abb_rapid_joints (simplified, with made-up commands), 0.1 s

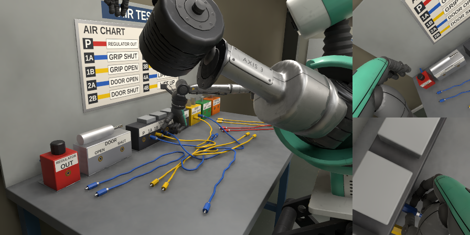R joints 87 29 -76 71 -114 83 -41, 665 -122 37, 28 57 -77, 2 -80 -59, 4, tips 18 33 106, 19 59 109, 7 45 63, -10 43 56, -22 42 51. L joints 132 46 -61 86 84 -115 38, 470 239 487, 0 0 -100, -100 0 0, 96, tips 15 12 123, 21 -106 124, 4 -106 125, -13 -107 122, -28 -104 102. Torso joints 199. Base. Camera 40 727 404, 53 -80 -27, -83 -55 0
T_ROB_R: MoveAbsJ [86.6,28.9,-75.8,70.9,-113.8,83.5,-40.6], v10, fine, tool0;
T_ROB_R: g_MoveTo 4.0;
T_ROB_R: Set_thumb [17.6,33.3,106.5];
T_ROB_R: Set_index [18.8,59.5,109.1];
T_ROB_R: Set_middle [6.8,45.1,62.8];
T_ROB_R: Set_ring [-10.1,43.1,55.6];
T_ROB_R: Set_little [-22.1,42.3,50.6];
T_ROB_L: MoveAbsJ [132.0,45.8,-60.9,85.6,84.0,-114.9,37.5], v10, fine, tool0;
T_ROB_L: g_MoveTo 96.0;
T_ROB_L: Set_thumb [15.0,12.0,123.1];
T_ROB_L: Set_index [21.1,-105.7,124.2];
T_ROB_L: Set_middle [4.0,-106.2,125.3];
T_ROB_L: Set_ring [-12.6,-106.9,121.5];
T_ROB_L: Set_little [-28.1,-104.4,102.2];
Set_torso [198.8];
Set_base [0.0,0.0,0.0];

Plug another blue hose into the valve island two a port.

T_ROB_R: MoveAbsJ [87.6,31.0,-75.2,74.4,-112.8,85.8,-40.2], v150, fine, tool0;
T_ROB_R: g_MoveTo 6.8;
T_ROB_R: Set_thumb [16.6,30.3,105.5];
T_ROB_R: Set_index [18.4,60.0,108.3];
T_ROB_R: Set_middle [6.8,44.4,62.6];
T_ROB_R: Set_ring [-10.2,43.3,55.5];
T_ROB_R: Set_little [-21.7,42.3,50.5];
T_ROB_L: MoveAbsJ [132.1,45.9,-60.9,85.8,84.0,-115.0,37.6], v10, fine, tool0;
Set_base [0.1,0.0,0.0];
